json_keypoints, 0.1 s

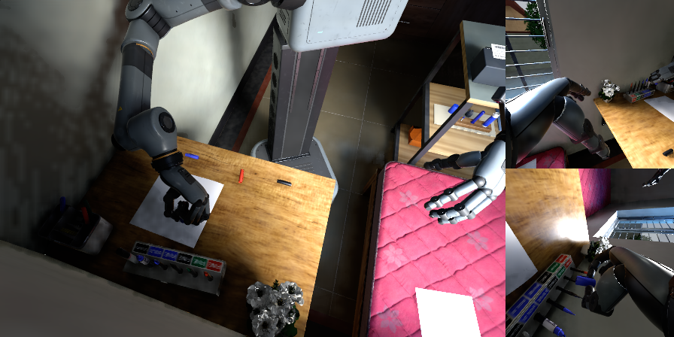R 455 -475 173, 57 -44 -69, 50 86 -13, 5, tips 17 30 107, 25 59 108, 6 44 65, -13 42 58. L 522 45 265, -21 -60 -77, -83 52 -18, 96, tips 17 13 122, 29 -106 123, 6 -107 125, -18 -107 121. Base. Camera 686 -356 754, -50 10 -86, 21 98 -1
{"right": {"points": [386.1, -422.4, 255.6, 448.7, -486.1, 174.5, 461.3, -464.5, 171.1], "thumb": [17.0, 29.9, 107.3], "index": [25.0, 58.9, 108.5], "middle": [5.6, 44.2, 65.3], "ring": [-13.4, 41.8, 58.1]}, "left": {"points": [546.9, 117.3, 357.8, 473.9, 75.7, 254.4, 570.4, 15.0, 275.7], "thumb": [16.9, 12.6, 122.0], "index": [29.1, -106.0, 123.5], "middle": [5.6, -106.9, 124.6], "ring": [-18.0, -107.0, 121.0]}, "base": [0.0, 0.0, 0.000]}

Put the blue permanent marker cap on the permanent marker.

{"right": {"points": [391.6, -441.7, 253.2, 459.6, -510.6, 181.7, 471.5, -494.6, 180.2], "thumb": [18.0, 33.8, 106.1], "index": [25.1, 55.3, 106.7], "middle": [5.6, 44.2, 66.1], "ring": [-13.4, 41.8, 58.0]}, "left": {"points": [547.0, 117.4, 357.9, 473.8, 75.8, 254.6, 570.4, 15.2, 275.7]}, "base": [0.0, -0.1, 0.000]}
